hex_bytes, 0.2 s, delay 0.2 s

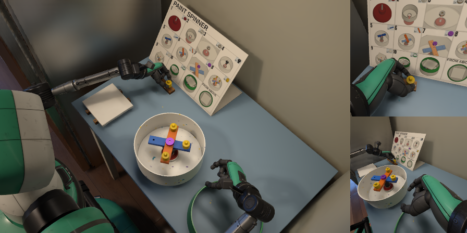R 121 923 365, -61 77 21, 32 0 95, 27, tips 15 18 124, 15 75 125, 6 43 74, -10 40 66, -22 39 60. L -23 1045 831, 57 80 -20, -34 0 -94, 10, tips 15 -29 124, 15 -63 126, 6 -44 67, -9 -40 59, -21 -39 53. Base. Camera 1096, 1 85 53, 100 -1 0

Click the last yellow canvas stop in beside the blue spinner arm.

800800800800800800B8980080080080080080080080080080080080080080080080B8007FA800800800FFF8008008008008008008018007ED7F47FE7F0800800800800800800
